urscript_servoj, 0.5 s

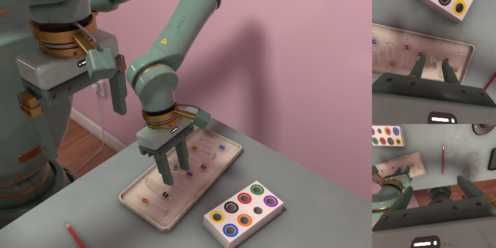R joints 133 16 -95 94 -98 112 -139, 461 -24 266, 0 0 -100, 0 -100 0, 110. L joints -55 147 55 123 96 -70 111, 478 144 46, 26 -1 -97, -1 -100 1, 42. Torso joints 223. Camera 788 -223 561, -48 61 -63, 78 62 1
servoj([2.3213, 0.2761, -1.6507, 1.6350, -1.7111, 1.9609, -2.4345]) # right
rq_move(0) # right
servoj([-0.9660, 2.5586, 0.9532, 2.1422, 1.6678, -1.2296, 1.9291]) # left
rq_move(157) # left
set_torso([0.223])

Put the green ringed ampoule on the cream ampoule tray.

servoj([2.3191, 0.2741, -1.6516, 1.6339, -1.7117, 1.9596, -2.4337]) # right
servoj([-0.8011, 2.4924, 1.0015, 2.1713, 1.8961, -1.3066, 1.8293]) # left
